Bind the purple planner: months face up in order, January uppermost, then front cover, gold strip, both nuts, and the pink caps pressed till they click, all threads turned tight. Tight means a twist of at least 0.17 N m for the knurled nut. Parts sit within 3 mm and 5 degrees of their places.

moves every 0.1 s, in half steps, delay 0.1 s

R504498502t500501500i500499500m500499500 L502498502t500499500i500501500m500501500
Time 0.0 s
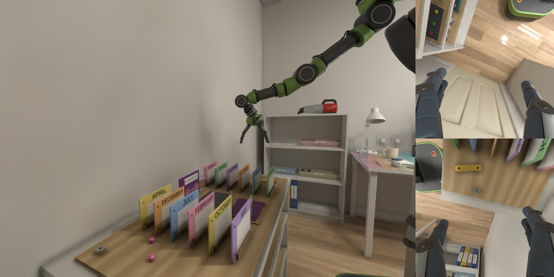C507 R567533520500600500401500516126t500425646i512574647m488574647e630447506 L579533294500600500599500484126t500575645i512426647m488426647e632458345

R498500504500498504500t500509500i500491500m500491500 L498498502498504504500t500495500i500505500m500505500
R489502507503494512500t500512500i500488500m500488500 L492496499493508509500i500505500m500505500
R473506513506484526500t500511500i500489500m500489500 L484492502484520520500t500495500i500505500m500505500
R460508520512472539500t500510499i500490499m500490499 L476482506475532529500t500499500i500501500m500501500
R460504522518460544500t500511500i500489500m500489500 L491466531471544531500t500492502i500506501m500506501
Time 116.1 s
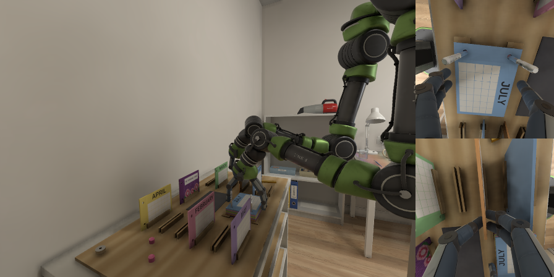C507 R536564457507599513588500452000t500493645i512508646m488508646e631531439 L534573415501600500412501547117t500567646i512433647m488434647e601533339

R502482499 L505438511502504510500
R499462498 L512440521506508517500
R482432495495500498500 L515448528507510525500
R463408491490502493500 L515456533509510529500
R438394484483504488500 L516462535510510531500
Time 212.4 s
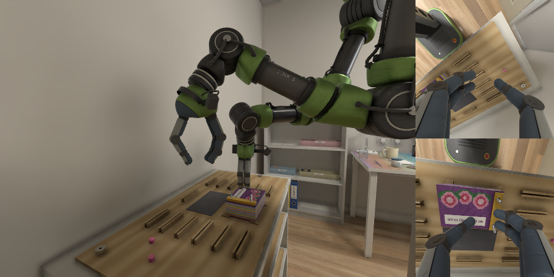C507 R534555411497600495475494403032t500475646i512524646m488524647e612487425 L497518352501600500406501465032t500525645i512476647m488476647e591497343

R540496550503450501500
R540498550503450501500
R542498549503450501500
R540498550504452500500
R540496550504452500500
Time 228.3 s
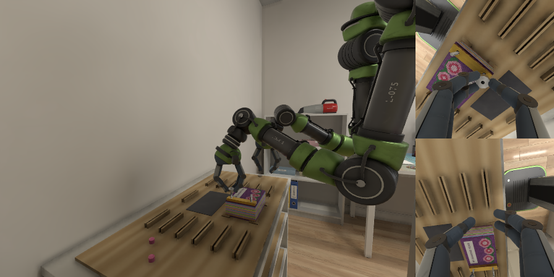C507 R563554448500600500586500448032t500475646i512524646m488524647e656533439 L519558408505600500401505488014t500515644i512484646m488484646e589532352

hold
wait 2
L502506499
L502512499
L502518499
L502518499t500492497i500509496m500507497
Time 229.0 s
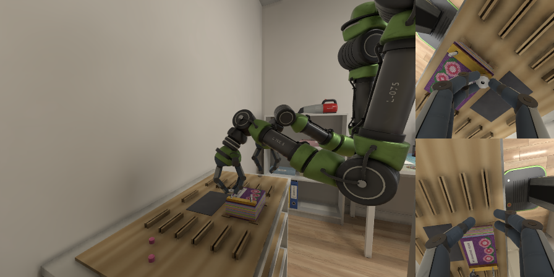C507 R563554448500600500586500448032t500475646i512524646m488524647e656533439 L519560408505600500401505488014t500515644i512484646m488484646e589532351

Lt500497499i500503499m500502499
L502506499500502500500t500501500i500499500m500499500
Lt500502500i500498500m500498500
L502498499t500503500i500497500m500496500
L502486499t500503500i500497500m500496500
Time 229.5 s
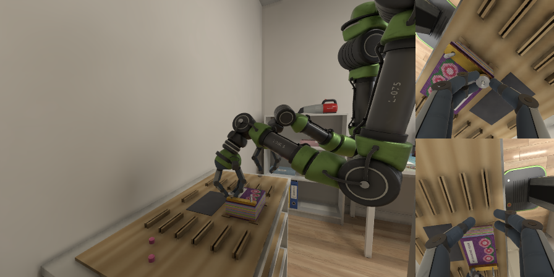C507 R563554448500600500586500448032t500475646i512524646m488524647e656533439 L519563408505600500401505488017t500517644i512482646m488483646e590533351

L500472496i500497500
L490460474501496502500t500503500
L479456446501492502500t500502501i500499500
L467468414499490503500t500498500i500503500m500503500
L460482393499488503500t500500501i500502500m500502500
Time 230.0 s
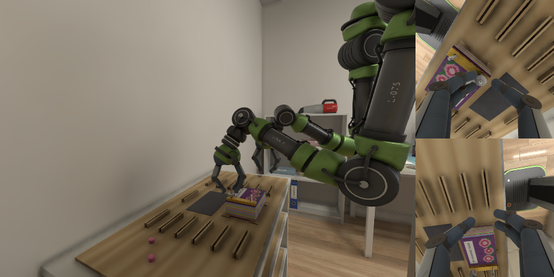C507 R563554448500600500586500448032t500475646i512524646m488524647e656533439 L518557405505600500401505487025t500521645i512479646m488479646e590533350

L455494382499486503500t500496499i500504499m500504499
L453496378499484503500t500501500i500500501m500500501
L455498378499484503500m500499500
L453498378498486505500t500502501i500499501
L454498380498486505500
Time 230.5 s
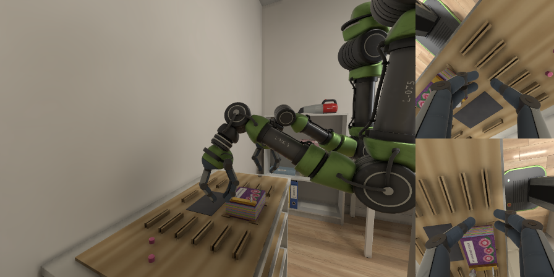C507 R563554448500600500586500448032t500475646i512524646m488524647e656533439 L508555380504600501403504477021t500519645i512481647m488481647e592533345

L455498382498486505500
L460498393497486503500
L468498411499488503500
L480498441
L489498467
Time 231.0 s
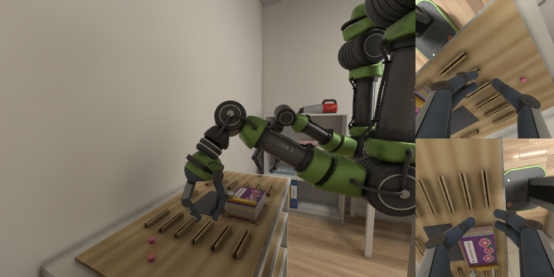C507 R563554448500600500586500448032t500475646i512524646m488524647e656533439 L498555356501600501406501467023t500520646i512480647m488480646e591533343

L496498486
hold
hold
hold
R502496499 L503496501
R502488499e498490501 L503488501e500490500
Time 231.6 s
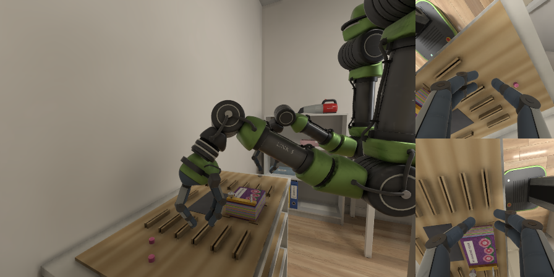C507 R563554448500600500586500448032t500475646i512524646m488524647e656533439 L497555352501600500406501466023t500520646i512480647m488480646e591533343

R502474499e498476501 L503474501e500474500
R503458501e500458500 L502458499e500458500
R503444501e497450499 L502444499e498450501
R503434501e494448501 L502434499e494446501
R502436499e494448501 L502436499e495448502
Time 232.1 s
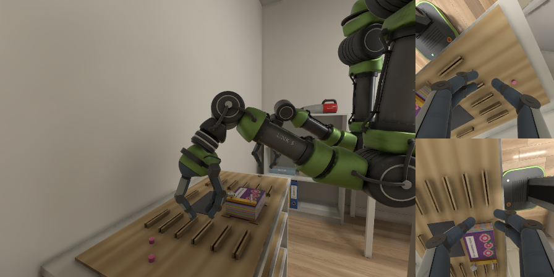C507 R563547448500600500586500448032t500475646i512524646m488524647e656528439 L497549352501600500406501466023t500520646i512480647m488480646e591527343

R502442499e496448500 L502442499e496448502
R502448499e498448501 L503446501e500448500
R502448499e500448500 L503446501e500448500
R502450499e500448500 L503448501e500448500
R503450501e500448500 L502450499e500448500
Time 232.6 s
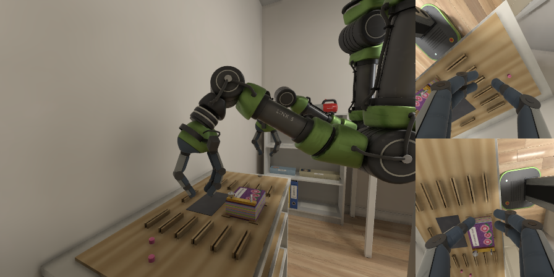C507 R563535448500600500586500448032t500475646i512524646m488524647e655516439 L497536352500600500406501466023t500520646i512480647m488480646e590516343

R503450501e500448500 L502450499e500448500
R503446501e498448501 L502446499e500448500
R502446499e498448501 L502446499e500448500
R502448499e498448501 L502446499e500448500
R502448499e500448500 L503448501e500448500
